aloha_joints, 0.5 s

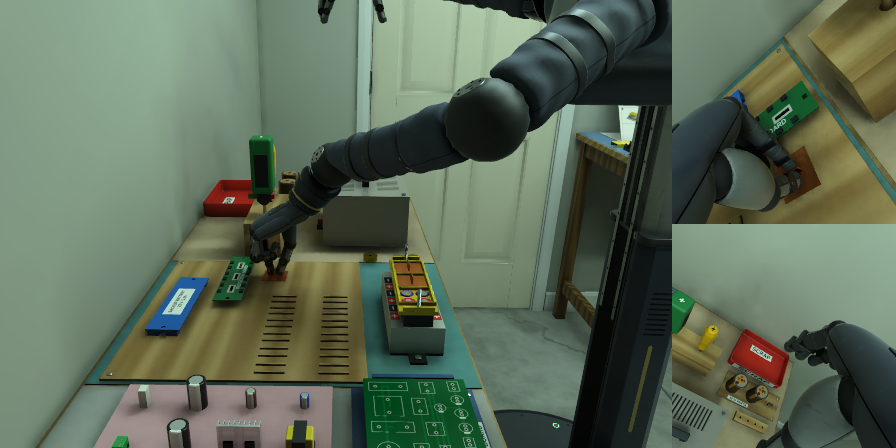R joints 100 47 -71 121 -106 98 -110, 484 -156 437, 0 0 -100, 100 0 0, 96, tips 15 -12 123, 21 106 124, 4 106 125, -13 107 122, -28 104 102. L joints 56 33 -88 81 26 -52 71, 606 156 16, 0 0 -100, -100 -1 0, 0, tips 15 -39 125, 16 -54 126, 6 -43 74, -10 -40 66, -22 -39 60. Torso joints 838. Base. Camera 443 1026 430, 6 -93 -35, -100 -6 1
[0.983, 0.576, -1.531, 1.417, 0.455, -0.911, 1.248, 0.00, 0.015, -0.039, 0.125, 0.016, -0.054, 0.126, 0.006, -0.043, 0.074, -0.010, -0.040, 0.066, -0.022, -0.039, 0.060, 1.744, 0.821, -1.245, 2.119, -1.858, 1.707, -1.916, 1.00, 0.015, -0.012, 0.123, 0.021, 0.106, 0.124, 0.004, 0.106, 0.125, -0.013, 0.107, 0.122, -0.028, 0.104, 0.102, 0.838, 0.000, 0.000, 0.000]

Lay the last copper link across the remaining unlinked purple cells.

[1.029, 0.708, -1.525, 1.642, 0.483, -1.025, 1.285, 0.00, 0.016, -0.051, 0.121, 0.019, -0.039, 0.122, 0.006, -0.043, 0.071, -0.010, -0.040, 0.063, -0.021, -0.039, 0.057, 1.746, 0.819, -1.245, 2.121, -1.857, 1.710, -1.912, 1.00, 0.015, -0.012, 0.123, 0.021, 0.106, 0.124, 0.004, 0.106, 0.125, -0.013, 0.107, 0.122, -0.028, 0.104, 0.102, 0.838, 0.000, 0.000, 0.000]
